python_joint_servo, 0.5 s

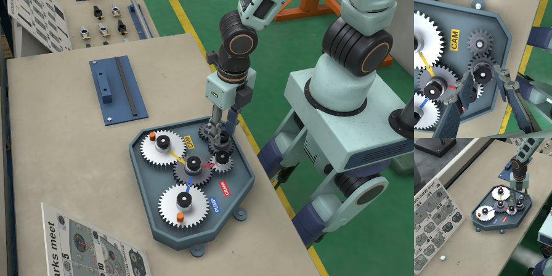R joints -12 9 -19 146 6 26 -127, 298 -32 101, 0 -1 -100, -91 -42 0, 40. Torso joints 405. Base. Camera 605 551 828, -27 -60 -75, -94 34 7
arm.servo_j([-0.214, 0.155, -0.338, 2.541, 0.101, 0.458, -2.212])
arm.gripper.move(0.040)
torso.move(0.405)
base.move(0.000, 0.000, 0.000)

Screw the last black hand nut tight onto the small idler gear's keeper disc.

arm.gripper.move(0.018)
